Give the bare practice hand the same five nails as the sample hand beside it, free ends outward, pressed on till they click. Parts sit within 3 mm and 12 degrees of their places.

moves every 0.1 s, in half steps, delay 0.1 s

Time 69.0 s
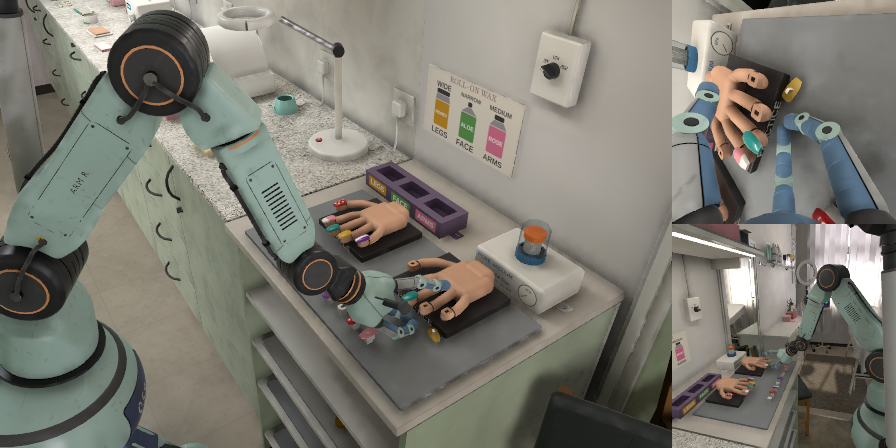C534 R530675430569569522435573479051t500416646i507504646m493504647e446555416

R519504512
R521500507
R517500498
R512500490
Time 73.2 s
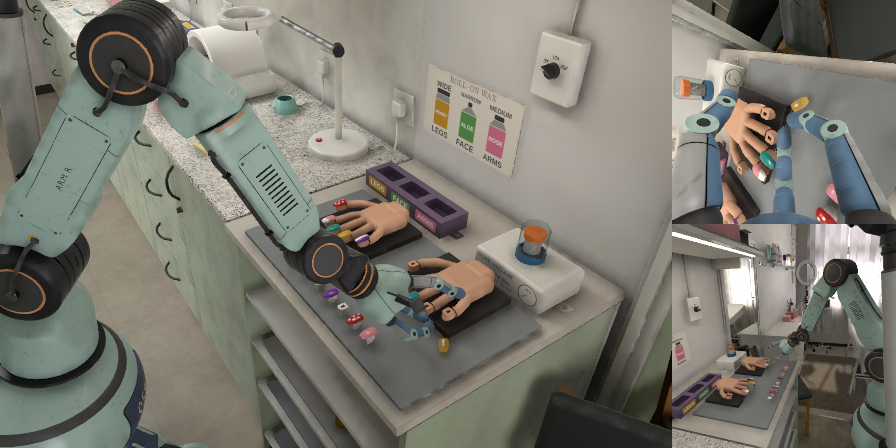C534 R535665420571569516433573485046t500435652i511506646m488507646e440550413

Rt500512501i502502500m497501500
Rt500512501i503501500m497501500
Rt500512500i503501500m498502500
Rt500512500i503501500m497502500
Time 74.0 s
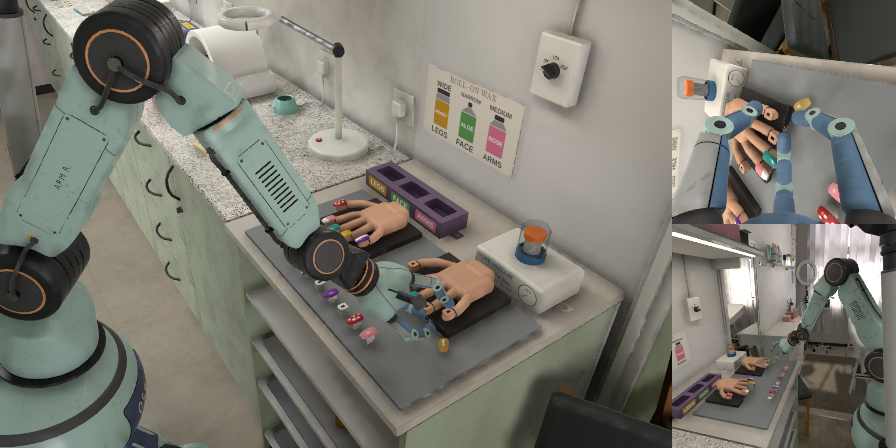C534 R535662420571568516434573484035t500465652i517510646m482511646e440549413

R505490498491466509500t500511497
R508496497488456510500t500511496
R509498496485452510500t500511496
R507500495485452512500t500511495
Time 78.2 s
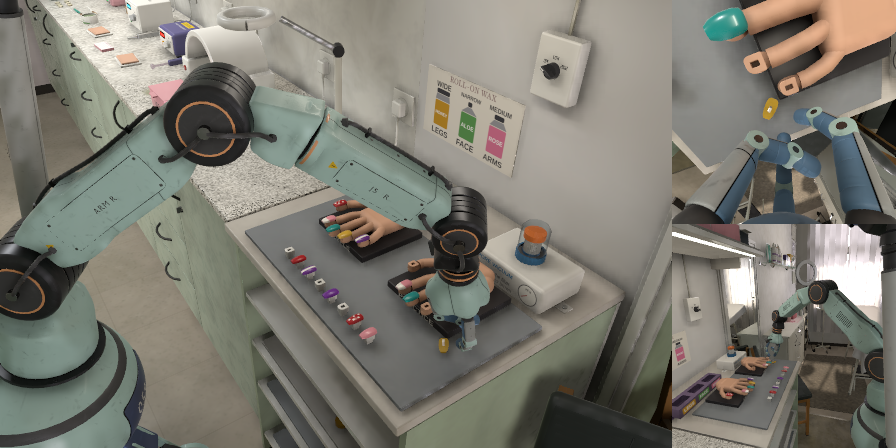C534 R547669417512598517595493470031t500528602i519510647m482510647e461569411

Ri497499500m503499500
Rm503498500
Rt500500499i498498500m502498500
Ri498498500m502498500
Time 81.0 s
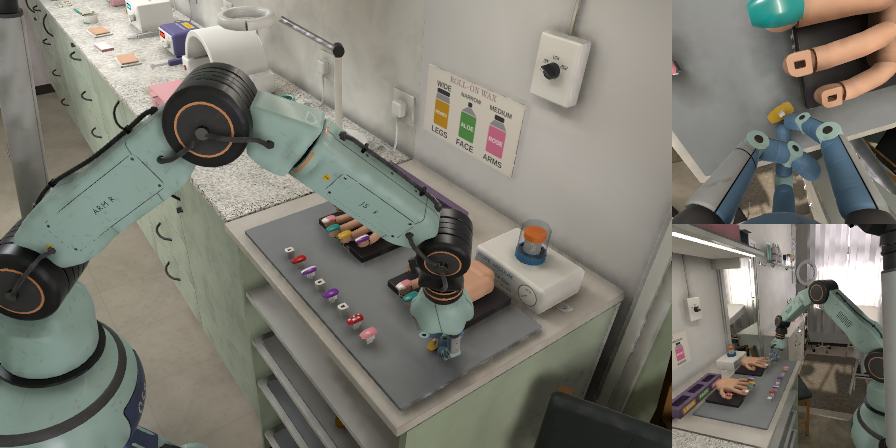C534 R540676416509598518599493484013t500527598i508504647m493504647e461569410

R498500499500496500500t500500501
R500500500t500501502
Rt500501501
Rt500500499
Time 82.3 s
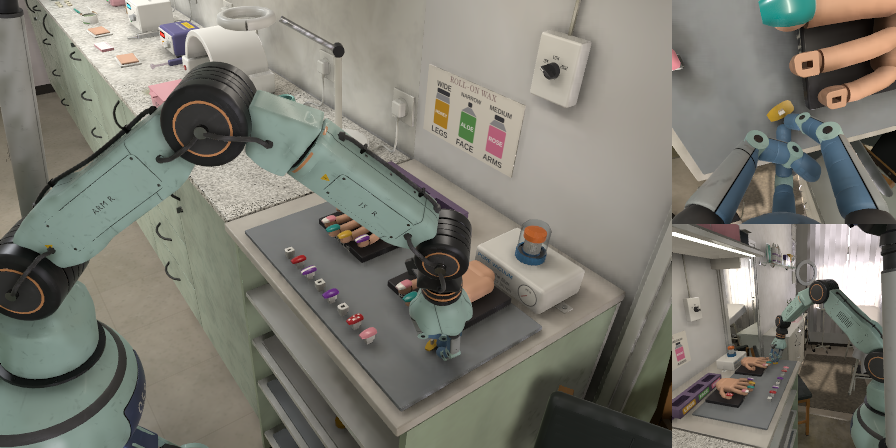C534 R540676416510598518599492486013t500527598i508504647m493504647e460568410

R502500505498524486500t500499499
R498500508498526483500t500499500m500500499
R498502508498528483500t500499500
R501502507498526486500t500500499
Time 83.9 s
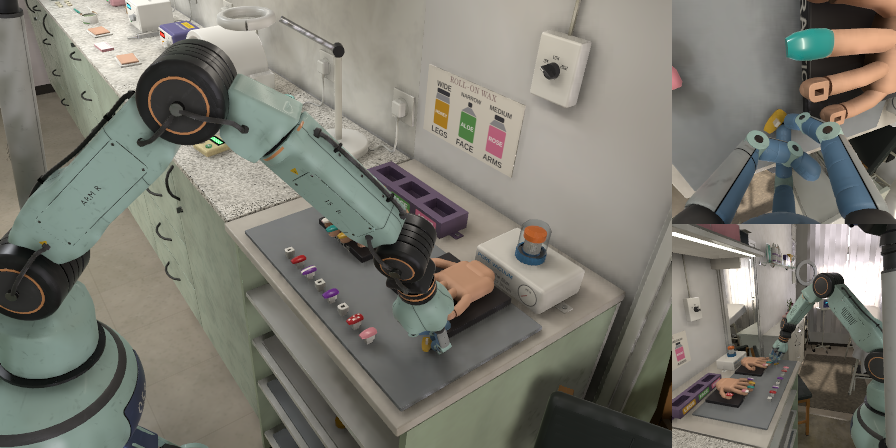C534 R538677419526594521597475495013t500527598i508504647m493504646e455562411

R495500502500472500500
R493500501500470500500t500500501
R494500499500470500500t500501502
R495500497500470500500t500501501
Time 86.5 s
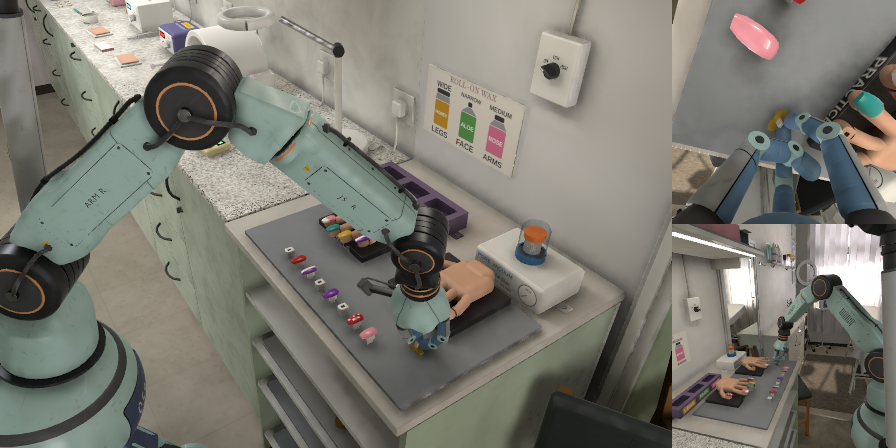C534 R532677418510598518579482559014t500527599i508504647m493504647e456564411

R494500499488486498500t500499499
R494500499488488498500
R499498502487494502500t500500499
R504494505490498506500i499499500
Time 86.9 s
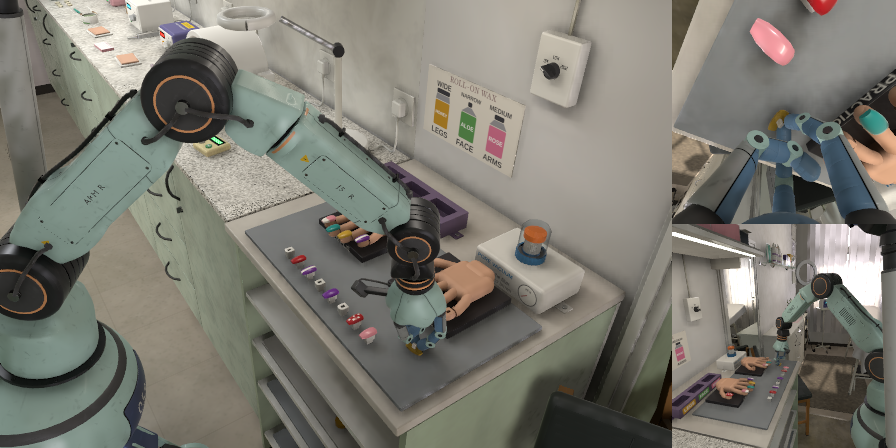C534 R531676418510599509573487567013t500526598i508505647m493504647e455562414

R505490503495500506500
R502488501t500501501
R498488499
R496490498t500501502
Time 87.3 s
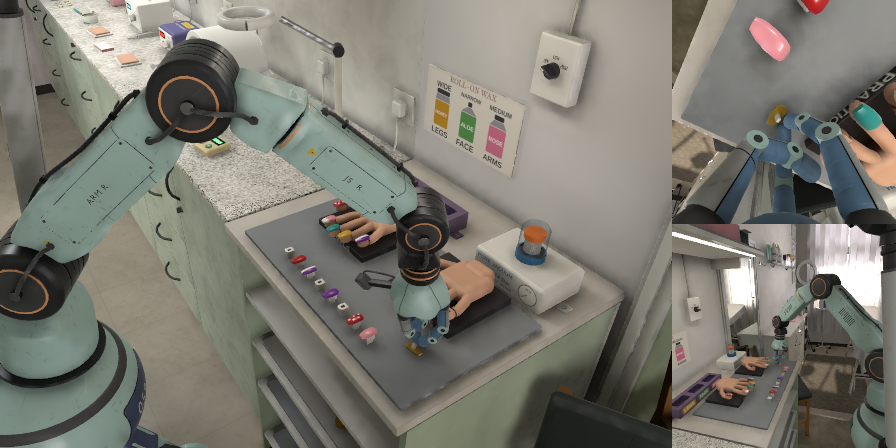C534 R531674418506600506573491568013t500527598i507504647m493504647e456563415

R498494499t500501502
Rt500500501
Rt500499500
Rt500499500
Rt500499500
Rt500500499
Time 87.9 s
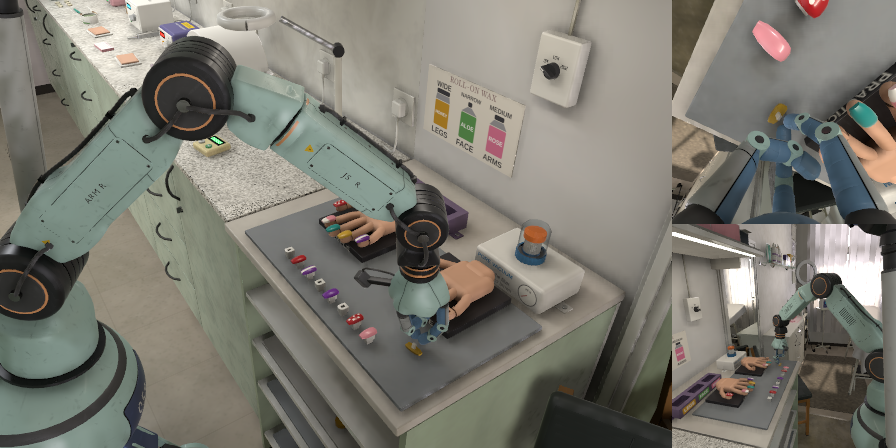C534 R531673418506600506573491568013t500527599i507504647m493504647e455562415

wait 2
R501502498496506503500
R503502499494510508500
R504504502493512510500t500501501
R502504501494512508500
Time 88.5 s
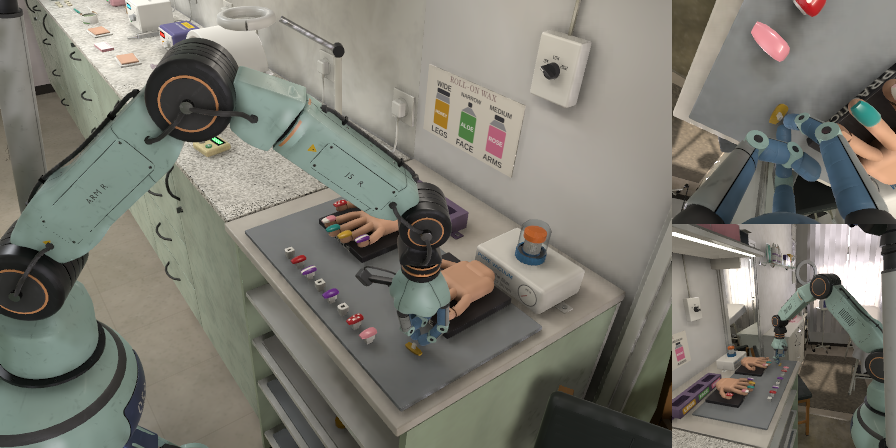C534 R531673418504600503576495565013t500527598i507504647m493504647e456563415

R497502496495508504500t500499499
R490502493t500499500
R489502492t500499500
R489500492t500500499
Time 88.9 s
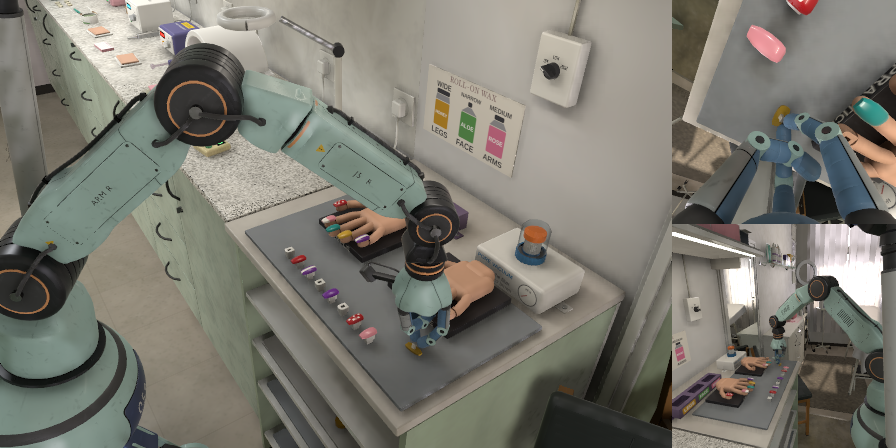C534 R530674417500600500579500561013t500527598i507504647m493504647e457564416

R492500494
R494502495t500500499
R494502495i499500499
R494502495t500500501
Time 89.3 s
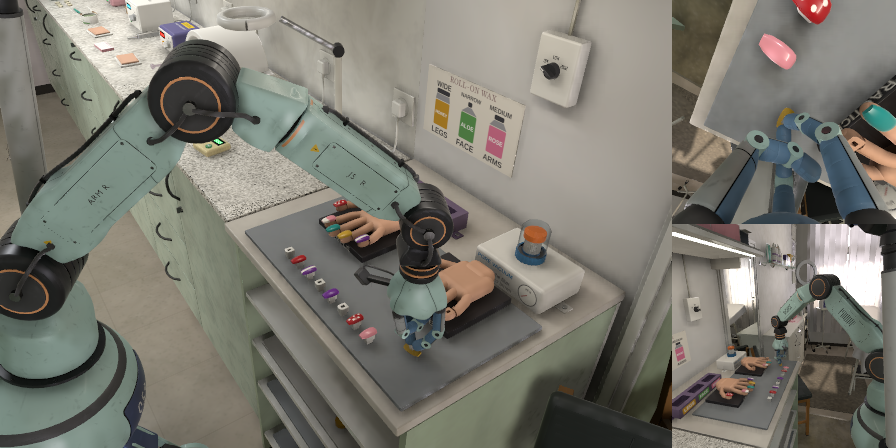C534 R528674416500600500579500561013t500527597i507504647m493504647e456563415

R496502495t500501502
R495502497t500501501
R493502496t500500499
R494502495t500499500i499500500
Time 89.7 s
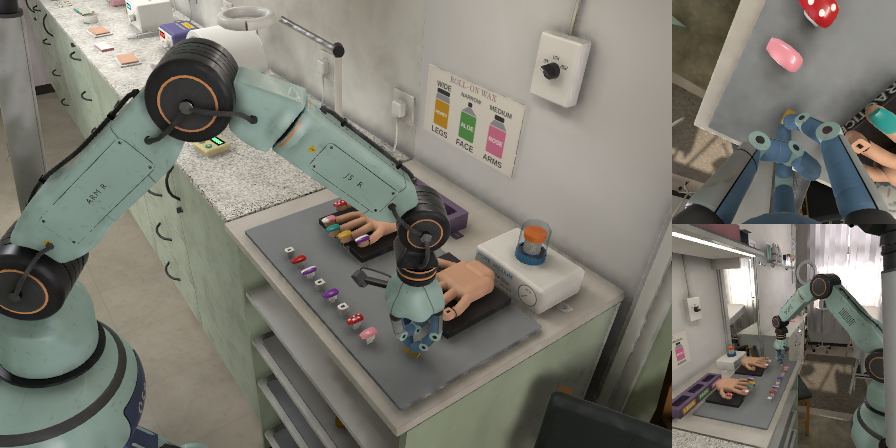C534 R527674415500600500579500561013t500527599i507504646m493504647e455562415

R496502495t500499500
R495502497t500499499i498500500
R496504495
R496504495t500500499m501500500
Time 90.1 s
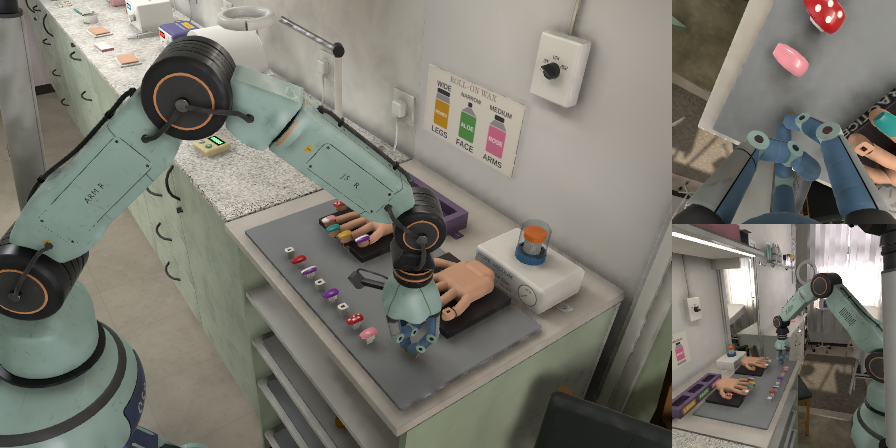C534 R526674414500600500579500561013t500527598i507505647m493504647e455562415

R494504495t500501501i499499500
R494506495
R496504495t500501502
R497504496t500500501
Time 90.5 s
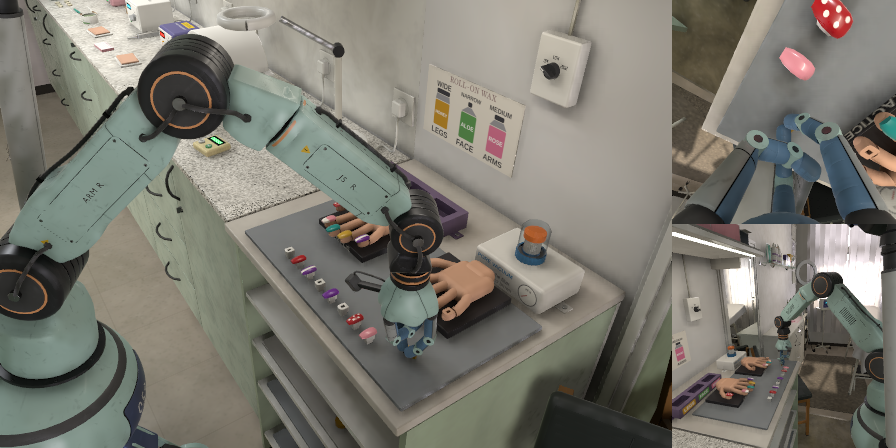C534 R525675413500600500579500561013t500527598i507504647m493504647e454561414

R497504496t500499500
R495504497m502501499
R495504497
R497504496t500500499m501501500
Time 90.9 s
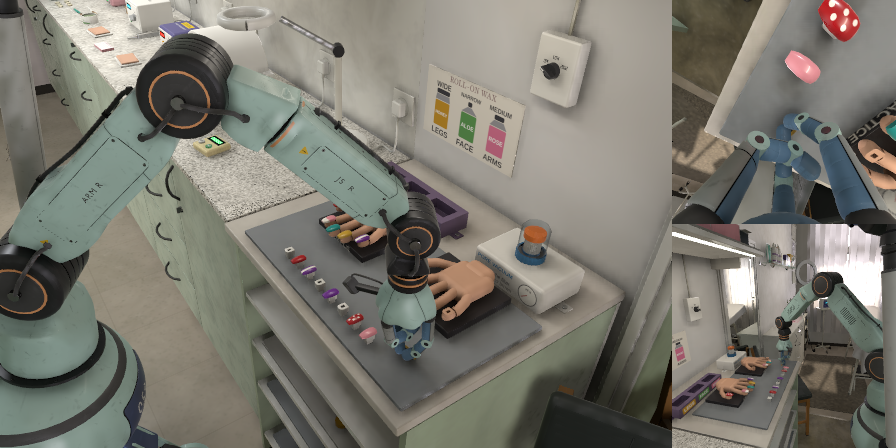C534 R524675412500600500579500561013t500527599i507504647m493504647e454561414

R497502496
R495502497
R495502497
R496504498t500501501
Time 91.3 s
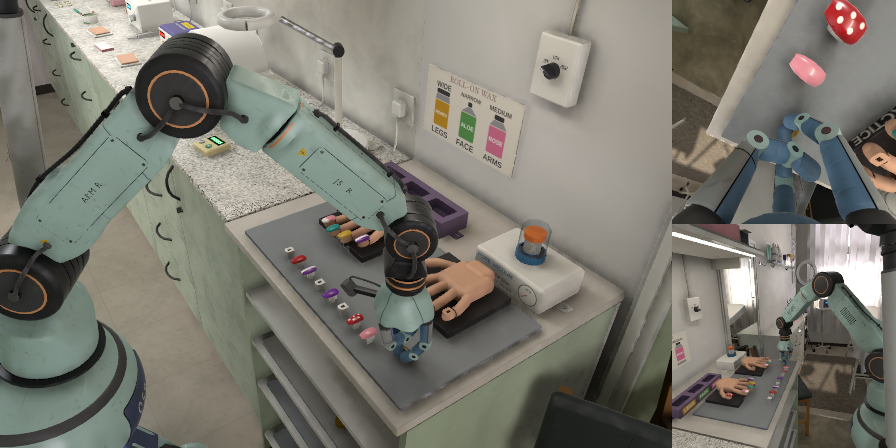C534 R523676412500600500579500561013t500527598i507504647m493504647e453561414

R496504498
R496502498t500501502
hold
R499500497t500499500
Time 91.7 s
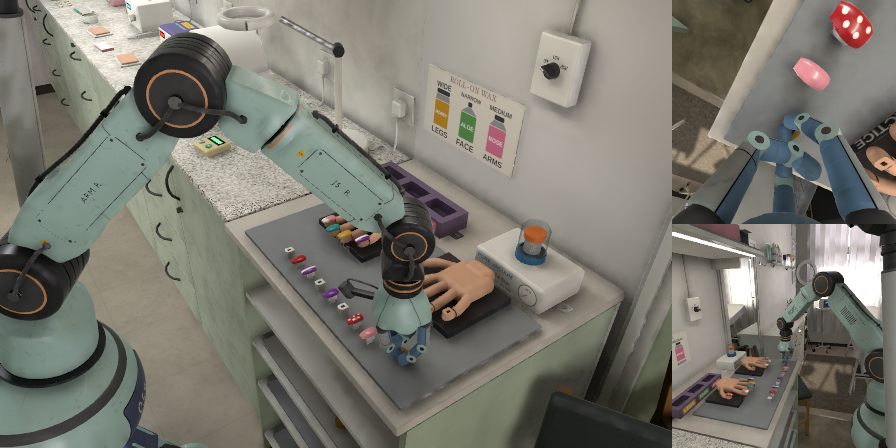C534 R522677411500600500579500561014t500528599i507504647m493504647e453560413

R497502496t500499500
hold
R496500498t500500499m500499500
R496500498i499499500
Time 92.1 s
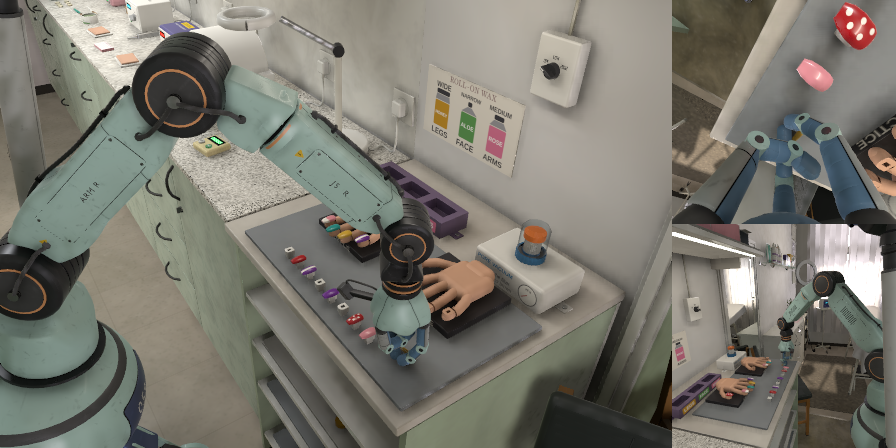C534 R522677411500600500579500561013t500527600i507505647m493505647e453560413

R496498498
R496498495
R496494495
R496490498t500501501m501500499
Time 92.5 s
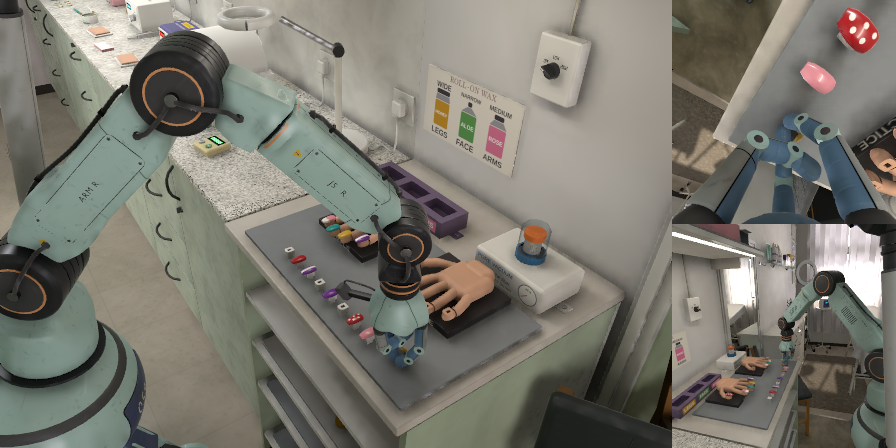C534 R521677410500600500579500561013t500527598i507504648m492504647e452560413

R498482499t500500501
R504476502t500499499
R518474516t500499500
R534476529t500499499
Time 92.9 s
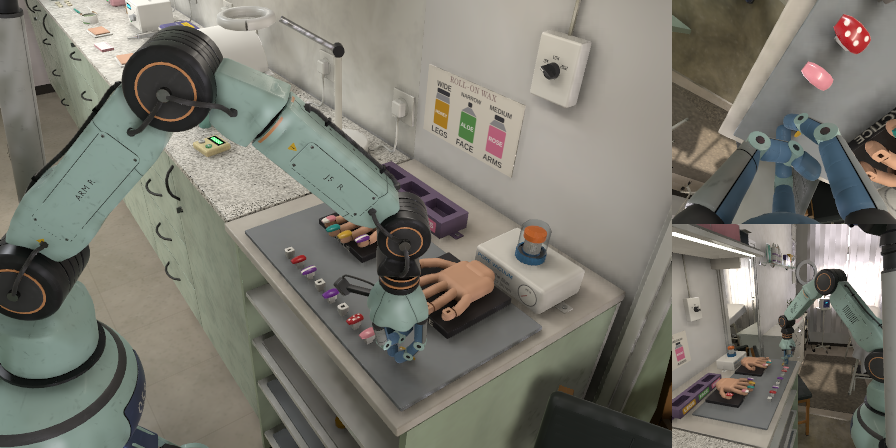C534 R521673410500600500579500561013t500527599i507504648m492504647e451558413

R538484531t500500499
R530490525
R518494514
Rt500500501
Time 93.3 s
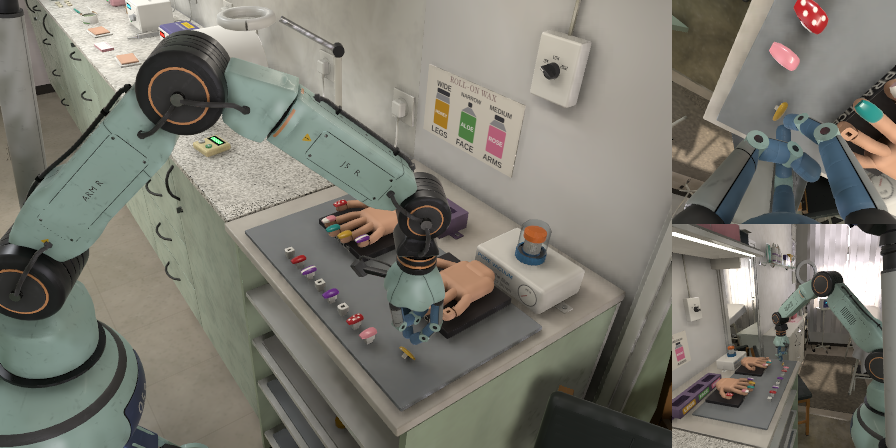C534 R528669416500600500579500561013t500527597i507504648m492504647e453561415

Rt500501501
Rt500501502
Rt500501502
Rt500500501
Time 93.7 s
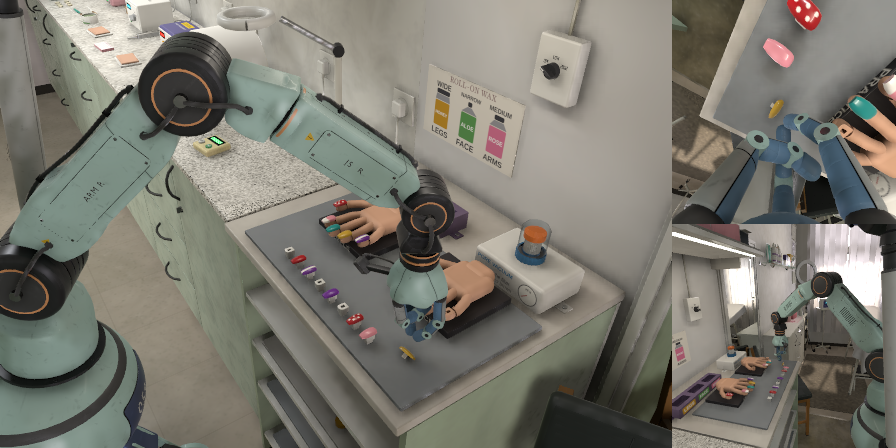C534 R528669416500600500579500561013t500527599i507504648m492504647e454561416

hold
Rt500499500
Rt500499500
Rt500499499
Ri502502500m498502500
Rt500500498
Rt500501499i503501500m498502500
Rt500501500i503501500m498502500
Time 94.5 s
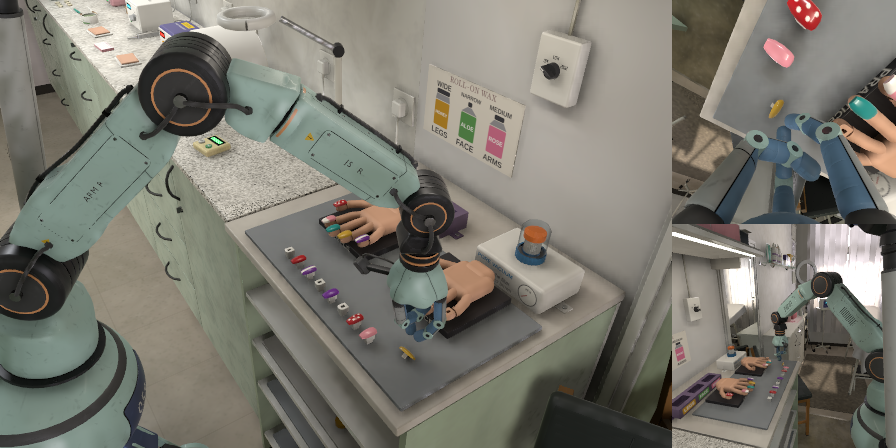C534 R528669416500600500579500561015t500527598i508505647m491505647e454561415

Rt500501502i503501500m497502500
Rt500500501
Rt500499500i503502500m497501500
Rt500499500m497501500
Rt500499500i503502500m497501500
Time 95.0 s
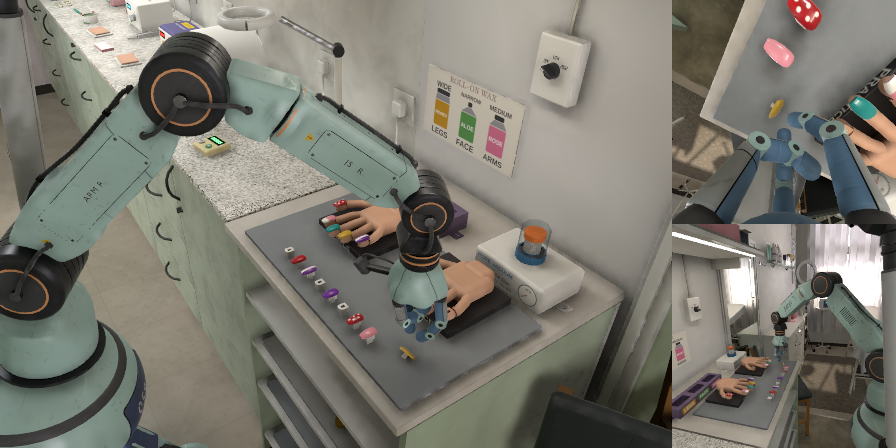C534 R528669416500600500579500561020t500527599i511507647m488507647e454561415

Rt500500499m498502500
Rt500500498i503501500m498502500
Rt500500499i503501500m498502500
Ri503501500m497501500
Rt500501501i503502499m497501499
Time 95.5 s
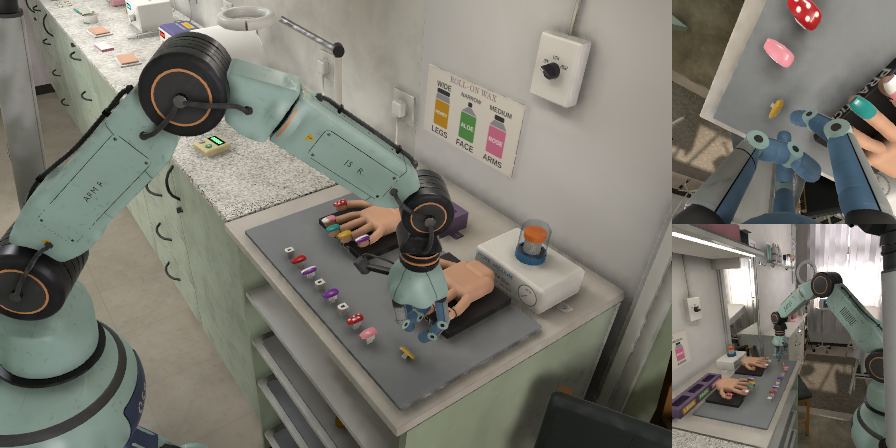C534 R528669416500600500579500561026t500527597i515508647m484509646e454561416

R500496500498500504500t500501502i503502500m497502500
R498492499494500508500t500501502i503502499m497502499
R499494497488500514500t500501503i503502500m496502500
R501498498484500521500t500501503i503502499m496502500
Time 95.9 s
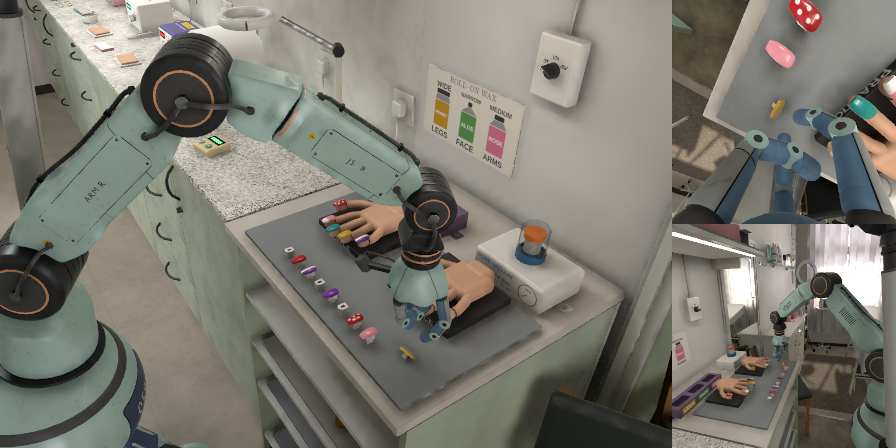C534 R528668416497600498579504561031t500528599i519510647m481511646e454562416

R501500498480500526500i503502499m495503500
R499500497480500526500i504502500m495503501
R497500496480500526500i505503500m495503500
R498502495480500526500i505503501m495503501
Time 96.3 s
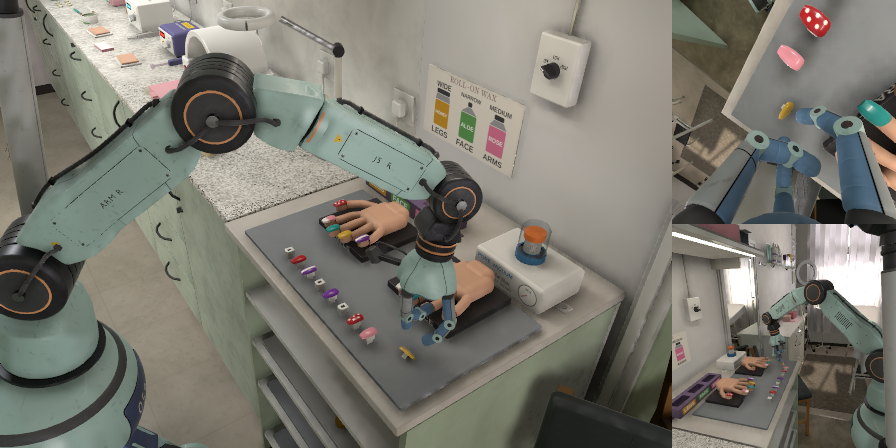C534 R527667415480597484577526559038t500528602i522512646m476514646e461570419

R498502495479502527500t500500499i505503500
R499504497479502527500t500499500i504503500
R499504497481500524500t500500501i503502500
R497506496484500521500t500500501
